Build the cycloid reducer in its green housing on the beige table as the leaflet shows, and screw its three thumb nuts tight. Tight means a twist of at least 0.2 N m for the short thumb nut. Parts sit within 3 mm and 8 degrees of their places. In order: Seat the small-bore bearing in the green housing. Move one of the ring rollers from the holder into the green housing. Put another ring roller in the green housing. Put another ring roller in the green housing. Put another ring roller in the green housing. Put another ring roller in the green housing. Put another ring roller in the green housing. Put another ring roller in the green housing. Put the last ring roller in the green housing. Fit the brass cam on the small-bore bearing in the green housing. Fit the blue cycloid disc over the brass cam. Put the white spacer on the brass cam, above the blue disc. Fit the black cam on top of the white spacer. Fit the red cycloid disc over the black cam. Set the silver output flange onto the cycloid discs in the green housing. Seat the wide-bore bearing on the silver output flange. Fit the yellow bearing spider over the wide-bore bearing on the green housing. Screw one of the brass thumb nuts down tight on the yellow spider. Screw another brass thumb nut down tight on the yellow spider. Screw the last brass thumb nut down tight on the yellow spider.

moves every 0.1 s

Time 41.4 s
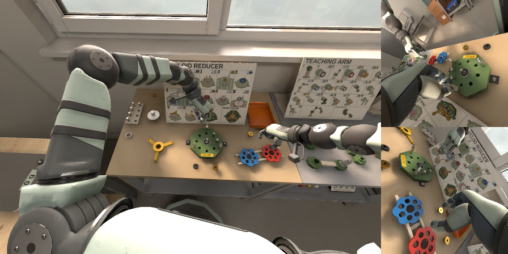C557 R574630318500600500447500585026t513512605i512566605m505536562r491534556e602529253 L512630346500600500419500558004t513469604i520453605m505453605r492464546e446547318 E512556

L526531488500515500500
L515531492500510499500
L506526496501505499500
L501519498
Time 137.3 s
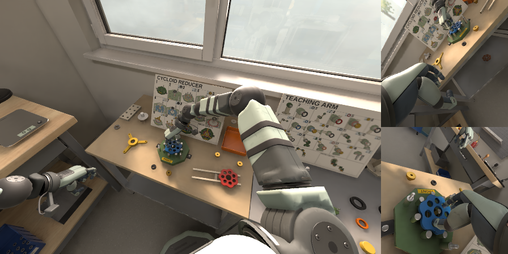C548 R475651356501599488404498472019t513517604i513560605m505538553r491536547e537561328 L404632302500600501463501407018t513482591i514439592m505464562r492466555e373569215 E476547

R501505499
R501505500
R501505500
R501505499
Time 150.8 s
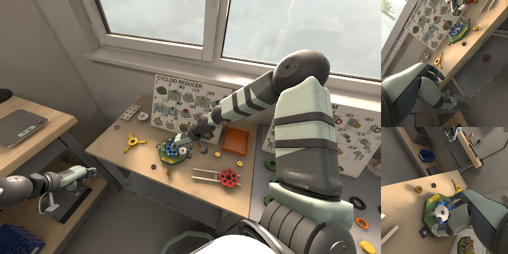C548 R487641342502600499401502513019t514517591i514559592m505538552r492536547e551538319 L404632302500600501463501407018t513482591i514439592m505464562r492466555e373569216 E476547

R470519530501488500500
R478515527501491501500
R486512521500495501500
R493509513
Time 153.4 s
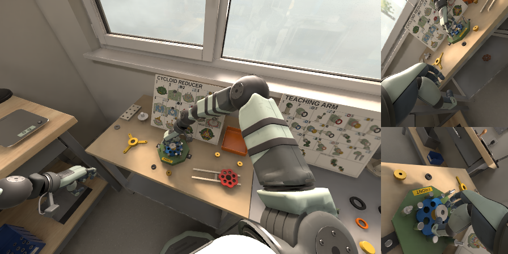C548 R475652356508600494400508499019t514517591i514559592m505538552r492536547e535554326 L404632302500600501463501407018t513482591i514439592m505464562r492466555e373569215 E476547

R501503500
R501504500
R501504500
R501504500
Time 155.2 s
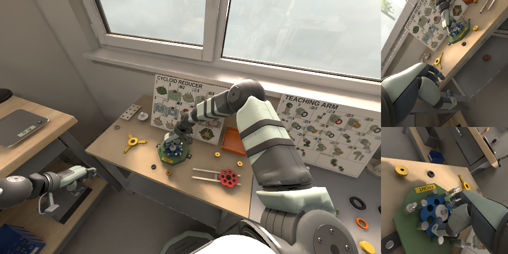C548 R475656356508600494400508499019t514517591i514559592m505538552r492536547e534556327 L404632302500600501463501407018t513482591i514439592m505464562r492466555e373569215 E476547

Rt500499500i500501500
hold
Rt500498500i500501500
Ri500501500
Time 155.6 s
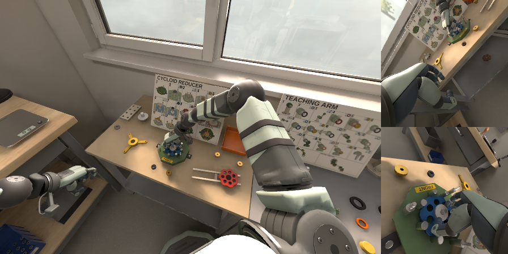C548 R475656356508600494400508499021t514516591i514561592m505538552r492536547e534557327 L404632302501600501463501407018t513482591i514439592m505464562r492466555e373569215 E476547

Rt499495500i500505500
Ri499505500m500499504r500499504
Rt499498499m500498506r500498505
Rm500499506r500498505
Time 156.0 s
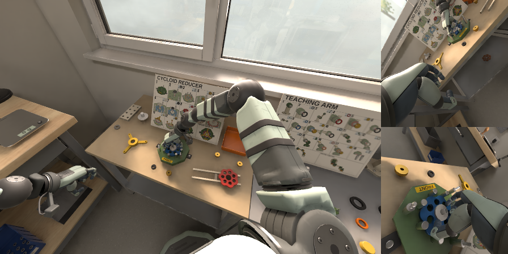C548 R475656356508600494400508499027t513512591i513566592m505537556r492535550e534557327 L404632302500600501463501407018t513482591i514439592m505464562r492466555e373569215 E476547

R501497499m500500505r500499504
R501493499m500500504r500500503
R501492499m500500503
R501495499
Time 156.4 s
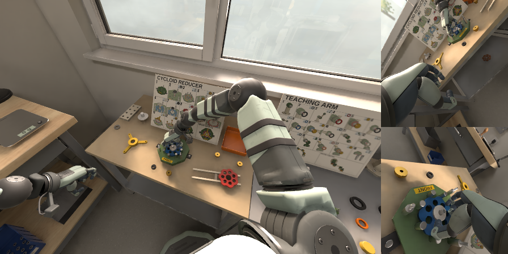C548 R475654356508600494400508499026t513512590i513566592m505536561r492534555e534555326 L404632302500600501463501407018t513482591i514439592m505464562r492466555e373569215 E476547

Rr500500501
hold
hold
R500491499500503500500t500503500i500497500
R500483498500506500500t500504500i500496500
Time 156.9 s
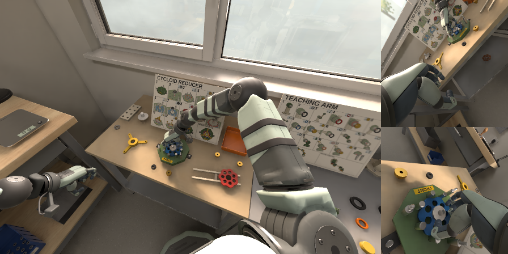C548 R475653355508600494400508500026t513513590i513565592m505536562r492534555e535554326 L404632302500600501463501407018t513482591i514439592m505464562r492466555e373569215 E476547

R499480496501511501500
R497482494501516501500t500501500i500498499
R494485493501518501500t501503499i501496498m500500498r500500498
R492487491501518501500t501500500i500499500m500500501r500500501
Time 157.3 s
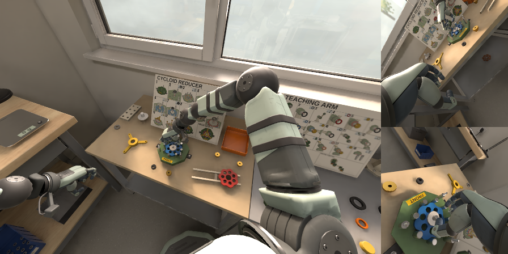C548 R473645354505600494402507520020t513516590i514561591m505536561r492534555e537546323 L404632302500600501463501407018t513482591i514439592m505464562r492466555e373569215 E476547

R491491488501518501500t500499500i500499500m500500501r500500501
R490495487501518501500t500500501i500502501r500500501
R489498486501518501500
R488501486501518500500t500501500
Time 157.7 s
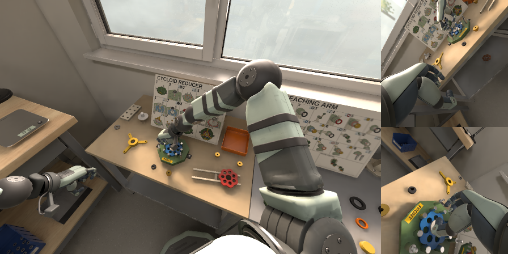C548 R468643349502600494411505545019t514517591i514561591m505536562r492534556e534542321 L404632302500600501463501407018t513482591i514439592m505464562r492466555e373569215 E476547

R488503486502518500500
R489505487502518500500
R490507487501518500500
R490508487501518500500
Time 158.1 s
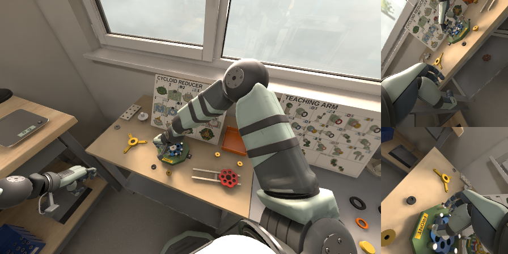C548 R463645344501600496426504567019t514517590i514562592m505536562r492534556e526541319 L404632302501600501463501407018t513482591i514439592m505464562r492466555e373569216 E476547

R490508488501518500500
R491509489502518500500
R491510489502518500500e472512493
R491511489502518500500
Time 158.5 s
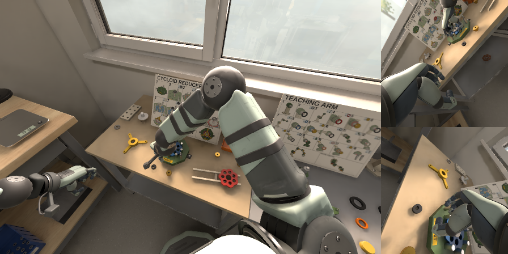C548 R459649339500600498446502584019t514517590i514562592m505536562r492534556e514544315 L404632302501600501463501407018t513482591i514439592m505464562r492466555e374569216 E476547

R492512489501518500500
R492512490502518500500
R492514490502515500500
R493516491501511500500
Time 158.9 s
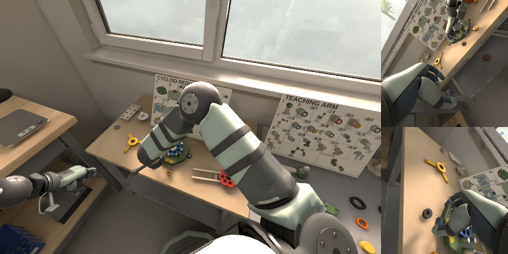C548 R455654335500600500468500595019t514517590i514562592m505536562r492534556e502550311 L404632302501600501463501407018t513482591i514439592m505464562r492466555e374569216 E476547

R496516494500506500500
R499513497
R500507499
R501502499
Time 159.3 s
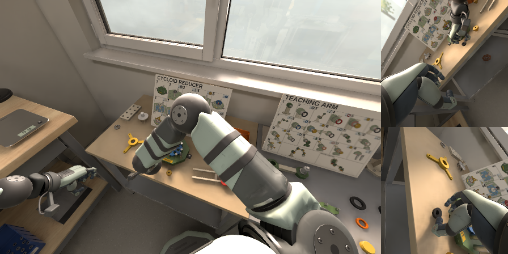C548 R453660333500600500473500596019t514517590i514562592m505536562r492534556e498555310 L404632302500600501463501407018t513482591i514439592m505464562r492466555e374569216 E476547

hold
hold
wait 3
R501501500
R500503499
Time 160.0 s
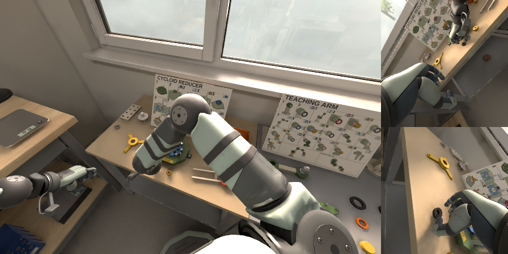C548 R454660333500600500473500596019t514517590i514562592m505536562r492534556e498556310 L404632302501600501463501407018t513482591i514439592m505464562r492466555e374569216 E476547

R500505499501500500500e499508502
R500505499e501509504
R501505499
R501505499
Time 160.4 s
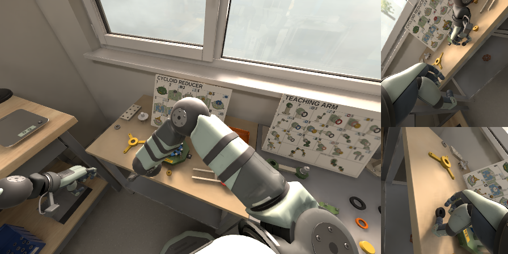C548 R453663333500600501473499596019t514517590i514562592m505536562r492534556e498559311 L404632302501600501463501407018t513482591i514439592m505464562r492466555e374569216 E476547

R501505499e501508503
R501505499500500501500e503509505
R501499499500500500500e499502500
Re498499498
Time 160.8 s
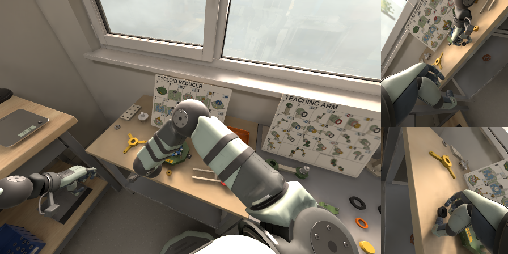C548 R453664333500600501473499596019t514517590i514562591m505536562r492534556e498561312 L404632302500600501463501407018t513482591i514439592m505464562r492466555e373569216 E476547

R501499500500500500500
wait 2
Ri499500500
Rt500501500i499499500
Rt500504500i500496500
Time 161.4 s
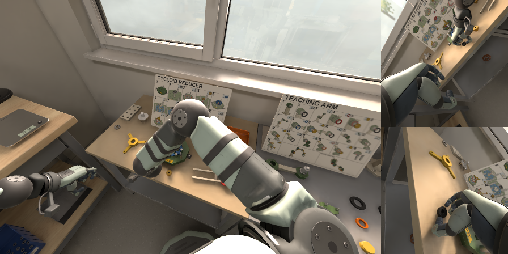C548 R453664333500600501473499596019t514517590i514561591m505536562r492534556e498560312 L404632302501600501463501407018t513482591i514439592m505464562r492466555e374569216 E476547

Rt501505500i501495500
Ri501495500
Ri501495500
Rt500502500i500495500
